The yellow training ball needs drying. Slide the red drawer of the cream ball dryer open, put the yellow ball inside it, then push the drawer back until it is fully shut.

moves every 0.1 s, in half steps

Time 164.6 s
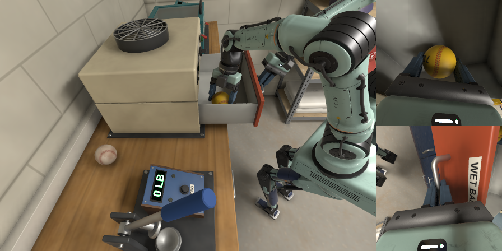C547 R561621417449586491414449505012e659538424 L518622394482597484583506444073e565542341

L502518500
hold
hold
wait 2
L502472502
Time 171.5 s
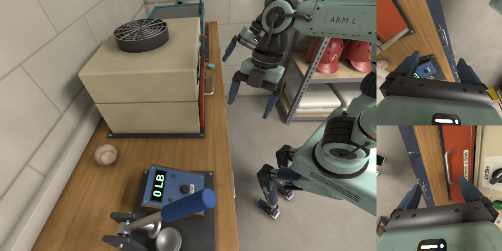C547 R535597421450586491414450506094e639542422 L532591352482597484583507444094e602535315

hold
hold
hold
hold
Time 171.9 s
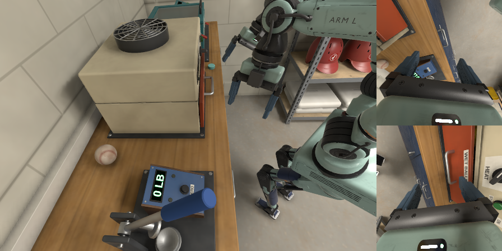C547 R535597421450586491414450506094e639542422 L532591352482597484583507444094e602535315

hold
hold
hold
hold
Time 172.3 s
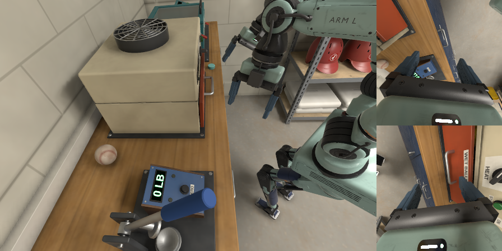C547 R535597421450586491414450506094e639542422 L532591352482597484583507444094e602535315

done
